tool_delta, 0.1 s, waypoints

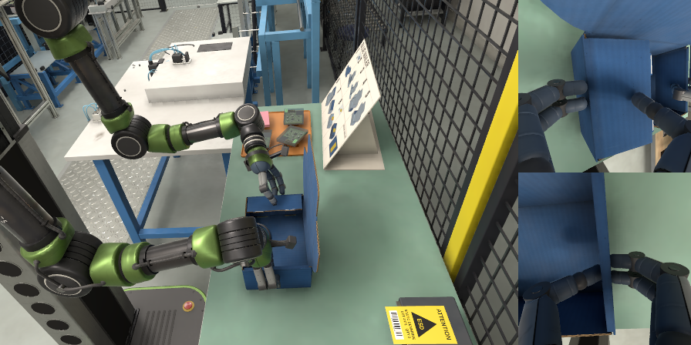R -41 742 508, 21 98 -1, -1 -1 -100, 3, tips 0 -8 127, 12 12 130, -12 12 131. L -18 706 726, 34 81 -47, -19 -43 -88, 52, tips 0 41 132, 12 -28 130, -12 -28 131. Base. Camera 788, -6 64 77, 100 10 0

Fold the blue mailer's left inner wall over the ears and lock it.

R500500500501500500497t500514489i500485491m500483490 L500500501500500500491t500490497i500500500m500500500 B500500500
